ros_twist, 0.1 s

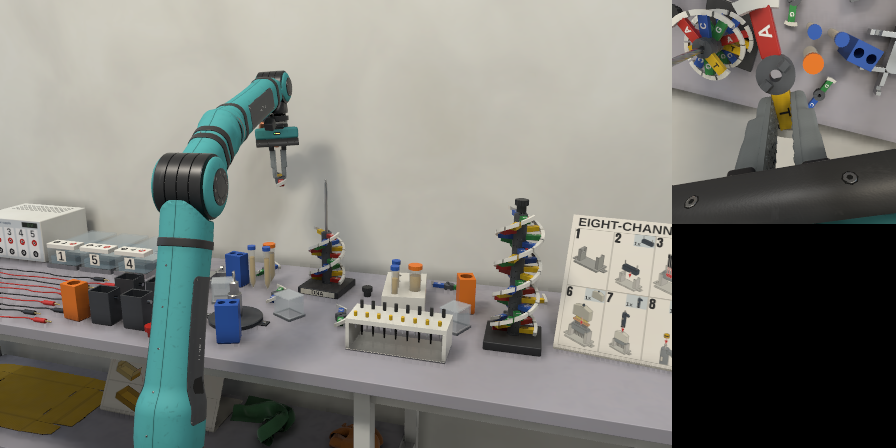R 710 279 320, -2 -7 -100, -70 71 -4, 13. Base. Camera -494 -777 590, 78 57 -25, 58 -81 -1

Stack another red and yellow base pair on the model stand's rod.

twist: {linear: {x: 0.072, y: -0.136, z: 0.091}, angular: {x: -0.13, y: 0.05, z: 1.49}}
gripper: {position: 0.000}
cmd_vel: {linear: {x: 0.000, y: 0.000}, angular: {z: 0.00}}
